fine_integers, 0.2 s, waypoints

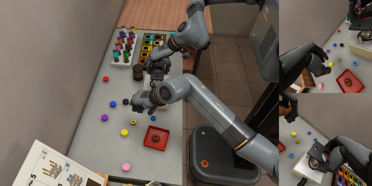R 510 49 1006, 1 0 -100, 100 4 1, 52, tips 16 9 123, 26 78 124, 6 77 125, -14 43 57. L 537 257 993, -1 -1 -100, -94 34 0, 26, tips 17 -25 124, 25 -68 124, 6 -68 125, -13 -40 67. Base. Camera 472 717 1642, 12 -64 -76, -99 -16 -2
51043,4869,100593,21765,22608,123,5185,1640,899,12340,2634,7756,12445,560,7713,12453,-1353,4261,5678,53729,25732,99307,17961,-25658,30,2620,1674,-2528,12359,2544,-6801,12421,560,-6796,12455,-1311,-4028,6687,0,0,0

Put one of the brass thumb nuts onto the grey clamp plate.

51103,4969,98578,21872,22512,114,3741,1860,3108,12157,2635,6770,12361,560,6725,12242,-1345,4270,5680,53709,25767,99309,17968,-25654,21,2564,1689,-2503,12359,2536,-6808,12418,560,-6749,12450,-1312,-4028,6698,-1,0,4
